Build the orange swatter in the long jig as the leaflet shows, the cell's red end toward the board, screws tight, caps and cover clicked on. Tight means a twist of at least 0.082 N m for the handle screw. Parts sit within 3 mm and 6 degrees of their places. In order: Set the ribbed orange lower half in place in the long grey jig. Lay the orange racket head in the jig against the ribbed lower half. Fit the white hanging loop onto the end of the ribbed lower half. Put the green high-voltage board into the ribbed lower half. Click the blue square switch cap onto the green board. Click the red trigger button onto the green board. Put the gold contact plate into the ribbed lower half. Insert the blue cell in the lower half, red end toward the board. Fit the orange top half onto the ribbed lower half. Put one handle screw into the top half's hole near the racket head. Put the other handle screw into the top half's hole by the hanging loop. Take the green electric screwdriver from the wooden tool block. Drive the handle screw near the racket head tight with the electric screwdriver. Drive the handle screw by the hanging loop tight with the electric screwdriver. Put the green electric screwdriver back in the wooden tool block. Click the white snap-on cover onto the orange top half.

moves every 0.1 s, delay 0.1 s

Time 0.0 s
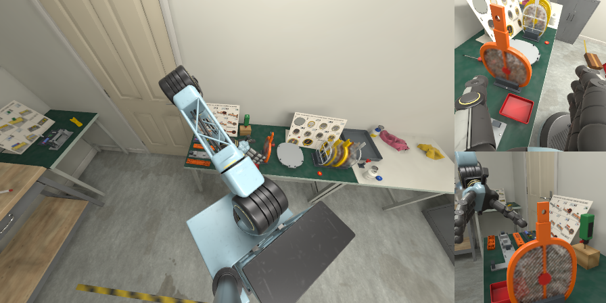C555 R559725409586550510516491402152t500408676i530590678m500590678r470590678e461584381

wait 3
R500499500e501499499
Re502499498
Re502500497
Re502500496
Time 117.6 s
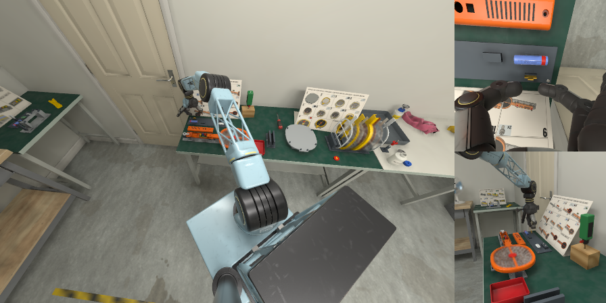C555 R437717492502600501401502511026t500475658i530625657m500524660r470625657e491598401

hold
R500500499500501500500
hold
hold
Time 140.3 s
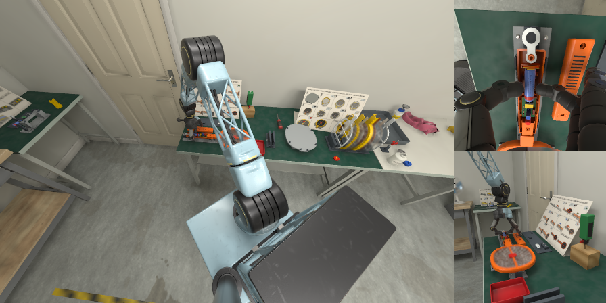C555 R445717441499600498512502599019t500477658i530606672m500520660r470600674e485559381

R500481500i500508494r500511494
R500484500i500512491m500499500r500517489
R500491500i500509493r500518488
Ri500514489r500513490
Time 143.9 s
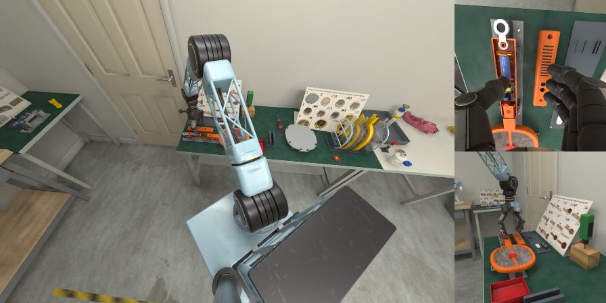C555 R449709453500600499511501599065t500450676i530539678m500539678r470539678e490558383

Rt500501500i500498500m500498500
Rt500504499i500496499m500496499r500496499
Rt500503500i500499500m500499500r500499500
Rt500502500
Rt500506499i500498500m500498500r500498500
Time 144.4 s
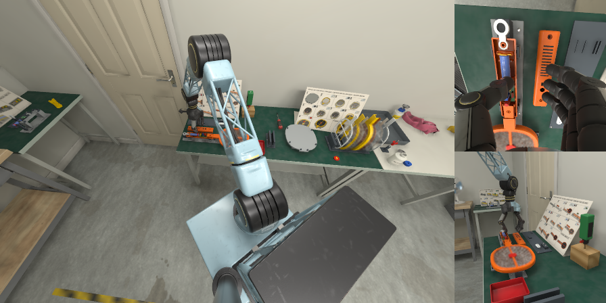C555 R449709453500600499511501599054t500458676i530536678m500536678r470536678e490558383

Rt500502500i500501500m500501500r500501500
Rt500502500
R500500501
R503503509
R506505516
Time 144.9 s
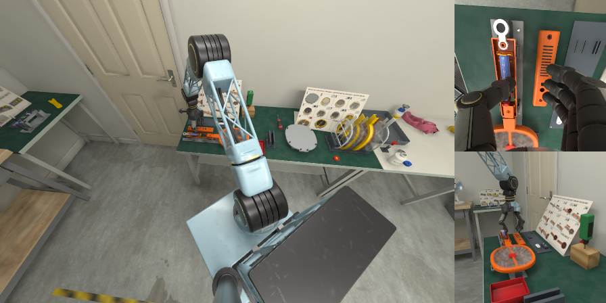C555 R449709454500600499511501599052t500461675i530537678m500536678r470537678e490558383

R505505514
R502502505
R499499500501500500500
R500499499
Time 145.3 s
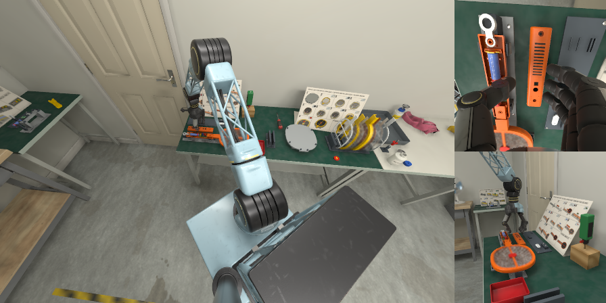C555 R451710458500600499511501599052t500461675i530537678m500537678r470537678e491561385

hold
R501501501
R501505505
R503511509
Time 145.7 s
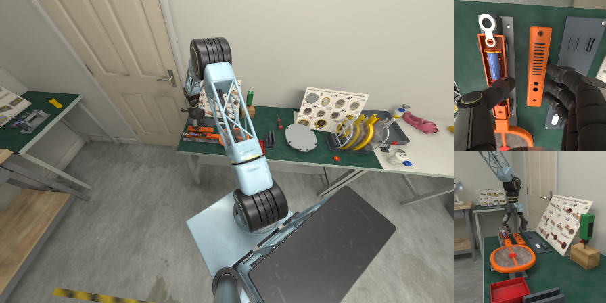C555 R451710458500600500511500599052t500461675i530537678m500537678r470537678e491561385

R504512510
R503510507
R501504504
hold
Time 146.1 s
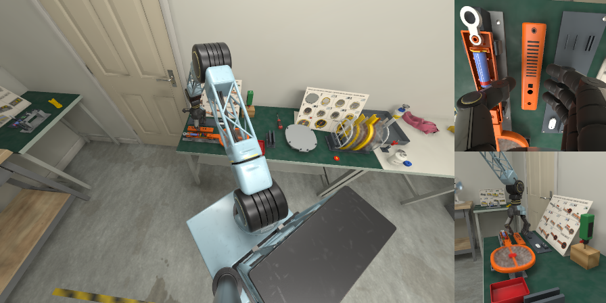C555 R452715462500600500511500599052t500461675i530537678m500537678r470537678e491565388

hold
hold
R500510500
R500520501
R501524500
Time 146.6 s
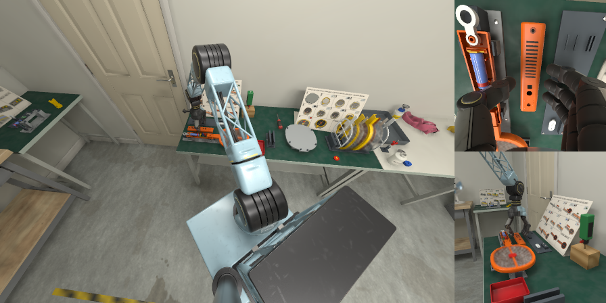C555 R452717462500600500511500599052t500461675i530537678m500537678r470537678e491566389

R500519501501500500500t500501500i500499500m500498500r500499500
R500510500t500504500i500495500m500495500r500496500
hold
Rt500504500i500496500m500495500r500496500
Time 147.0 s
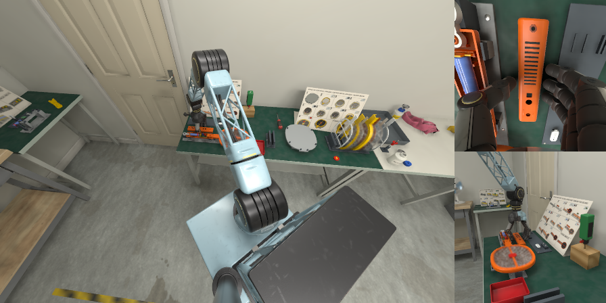C555 R452723462500600500511500599049t500462675i530534678m500534678r470535678e489571391

Rt500504500i500495500m500495500r500496500
Rt500504500r500496500
Rt500504500i500496500m500495500r500496500
Rt500504500i500495500m500495500r500496500
